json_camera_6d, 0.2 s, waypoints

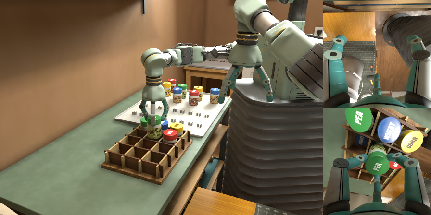R -30 49 1091, 0 93 38, 84 21 -50, 48, tips 0 -32 146, 29 17 146, -27 16 146. L 238 -41 818, 0 93 38, -8 -37 92, 142, tips 0 82 147, 71 -41 147, -71 -41 147. Base. Camera 594, 0 -93 -37
{"right": {"position": [-0.030, 0.049, 1.091], "rotation": [0.544, -0.314, 0.778, 0.839, 0.205, -0.503], "gripper": 0.048, "thumb": [0.000, -0.032, 0.146], "index": [0.029, 0.017, 0.146], "middle": [-0.027, 0.016, 0.146]}, "left": {"position": [0.238, -0.041, 0.818], "rotation": [-0.997, 0.031, -0.071, -0.078, -0.374, 0.924], "gripper": 0.142, "thumb": [0.000, 0.082, 0.147], "index": [0.071, -0.041, 0.147], "middle": [-0.071, -0.041, 0.147]}, "base": [0.000, 0.000, 0.000]}

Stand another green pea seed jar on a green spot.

{"right": {"position": [-0.031, 0.079, 1.103], "rotation": [0.544, -0.313, 0.779, 0.839, 0.205, -0.503], "gripper": 0.034, "thumb": [0.000, 0.002, 0.129], "index": [-0.010, -0.010, 0.118], "middle": [0.010, -0.008, 0.120]}, "left": {"position": [0.238, -0.041, 0.818], "rotation": [-0.997, 0.030, -0.071, -0.077, -0.373, 0.925], "gripper": 0.142, "thumb": [0.000, 0.082, 0.147], "index": [0.071, -0.041, 0.147], "middle": [-0.071, -0.041, 0.147]}, "base": [0.000, 0.000, 0.000]}
